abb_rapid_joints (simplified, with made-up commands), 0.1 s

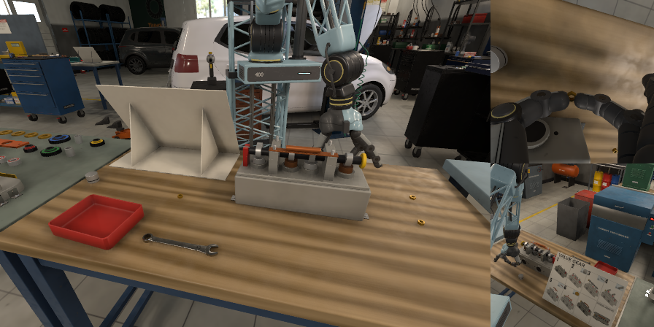R joints 12 44 22 119 -27 17 -46, 623 96 47, 4 13 -99, 25 96 14, 6, tips 0 -16 158, 30 106 170, 0 13 160, -30 106 170. Torso joints 579. Base. Camera 1221 -312 394, -87 16 -47, 18 98 0
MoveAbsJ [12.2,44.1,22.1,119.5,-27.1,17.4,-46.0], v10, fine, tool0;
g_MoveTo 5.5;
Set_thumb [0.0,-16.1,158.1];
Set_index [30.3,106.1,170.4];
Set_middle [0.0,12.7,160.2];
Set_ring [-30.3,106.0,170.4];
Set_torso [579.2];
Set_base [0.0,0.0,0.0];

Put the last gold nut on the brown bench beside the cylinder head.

MoveAbsJ [10.3,46.6,19.7,119.5,-28.1,13.9,-45.1], v200, fine, tool0;
g_MoveTo 0.0;
Set_thumb [0.0,-14.1,157.1];
Set_index [30.3,108.1,169.4];
Set_middle [0.0,8.7,157.9];
Set_ring [-30.3,108.0,169.4];
Set_base [0.2,0.0,0.0];
